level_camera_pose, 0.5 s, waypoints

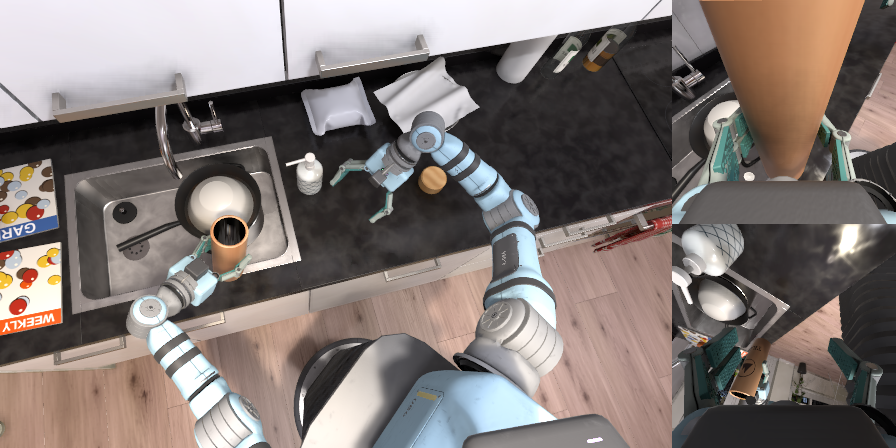R 101 830 345, -50 82 -27, 70 20 -69, 108. L -173 871 234, 48 54 69, 80 6 -60, 71. Camera 1052, 7 94 32, 100 -7 0
R525708336450582473570520431108 L457718309548554569580506440071

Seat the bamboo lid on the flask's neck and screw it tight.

R553721352475596484591517463108 L440717304533568566584511447062
